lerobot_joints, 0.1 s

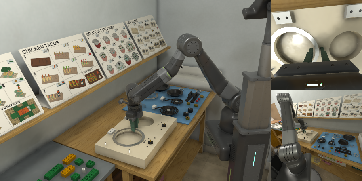R joints -98 48 75 -1 57 39, 49 565 74, 1 -1 -100, 86 -51 1, 26. Torso joints 454. Base. Camera -1191 588 830, 92 -3 -39, -4 -100 -3
{"j1.pos": -97.9, "j2.pos": 48.2, "j3.pos": 75.3, "j4.pos": -0.8, "j5.pos": 56.8, "j6.pos": 38.8, "grip.pos": 24, "t1.pos": 453.6, "forward.pos": 0.0, "left.pos": 0.0, "turn_left.pos": 0.0}

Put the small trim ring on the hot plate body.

{"j1.pos": -96.6, "j2.pos": 46.1, "j3.pos": 76.2, "j4.pos": -0.8, "j5.pos": 57.7, "j6.pos": 38.2, "grip.pos": 24, "t1.pos": 453.6, "forward.pos": 0.0, "left.pos": 0.0, "turn_left.pos": 0.0}
